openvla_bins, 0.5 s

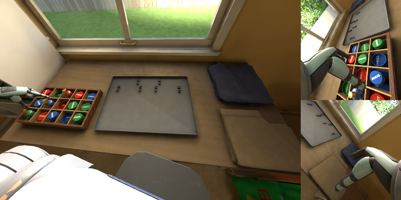R 425 92 158, 6 56 83, -7 -83 56, 81, tips 13 -10 103, 18 89 104, 3 90 105. L -551 7 496, 6 55 83, -78 55 -31, 56, tips 12 7 104, 13 -86 105, 5 -37 62. Camera 548, -6 -55 -83

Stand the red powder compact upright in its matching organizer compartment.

done
